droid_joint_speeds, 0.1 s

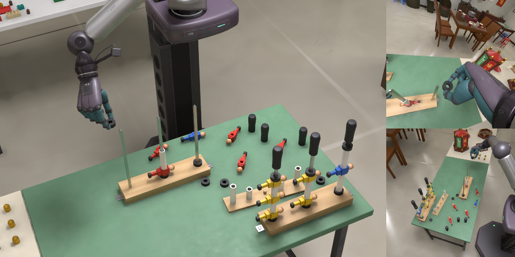R joints 33 51 -41 76 -100 -58 116, 497 -448 321, 15 27 -95, 87 -50 0, 14, tips 16 27 124, 15 66 125, 7 45 63, -10 43 56, -22 42 51. Torso joints 805. Base. Camera 1781 -709 1464, -68 28 -68, 41 91 -4

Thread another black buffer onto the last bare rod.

[-0.10, -0.06, 0.00, 0.11, 0.01, 0.06, -0.01, 1.00, 0.000, 0.000, 0.000, 0.000, 0.000, 0.000, 0.000, 0.000, 0.000, 0.000, 0.000, 0.000, 0.000, 0.000, 0.000, 0.000, 0.000, 0.000, 0.00]
